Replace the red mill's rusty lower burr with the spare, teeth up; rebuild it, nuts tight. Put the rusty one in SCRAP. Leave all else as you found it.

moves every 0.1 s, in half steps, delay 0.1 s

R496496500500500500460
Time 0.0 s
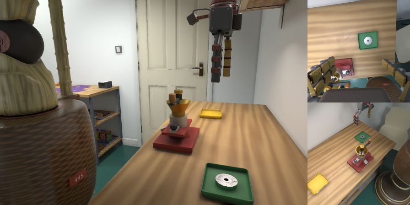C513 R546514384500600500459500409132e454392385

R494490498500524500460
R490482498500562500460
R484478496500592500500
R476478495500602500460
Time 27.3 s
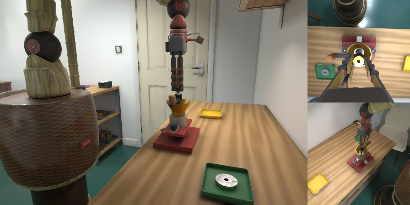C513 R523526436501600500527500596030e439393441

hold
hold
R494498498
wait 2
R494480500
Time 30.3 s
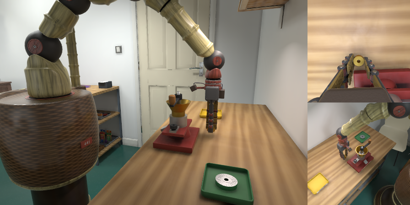C513 R560573446501600500466500406030e481433444

hold
hold
hold
R498494500
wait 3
R498510500
R500520502502502500500
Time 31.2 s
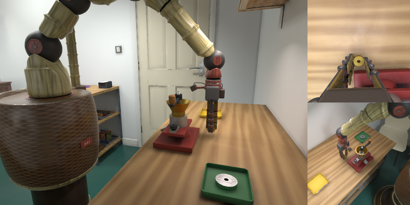C513 R560573446501600500466500406030e481433445

R498524502
R500514500500500498515
R496508498
hold
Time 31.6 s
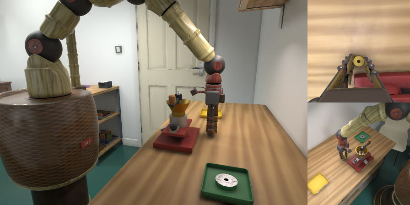C513 R561578446501600500466500406030e483436445

hold
hold
hold
R498496500
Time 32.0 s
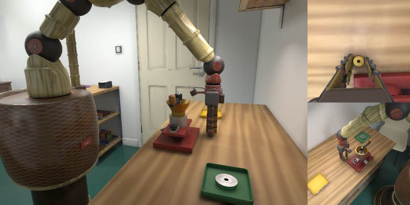C513 R561578446501600500466500406045e483436445

hold
hold
hold
R498468498
R496436498500496500500
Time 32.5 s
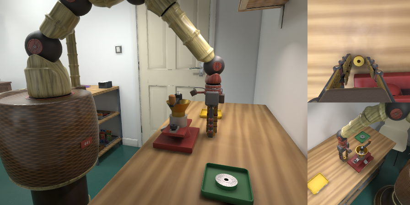C513 R560577446501600500466500406045e482435445

R494396498500468500500
R486376498500436500500
R480362494500418500500
R464364491500412500500
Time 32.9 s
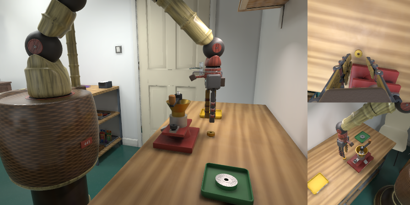C513 R559554446502600500501500400045e473421444

R448372487500410502500
R432378482500410502500
R413392476500412502500
R399408474498412502500
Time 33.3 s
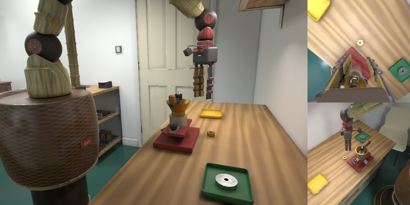C513 R546530442502600501559500419045e456403443

R393436472498418502500
R399462474500428502500
R418492480500446502500
R446508485500462502500
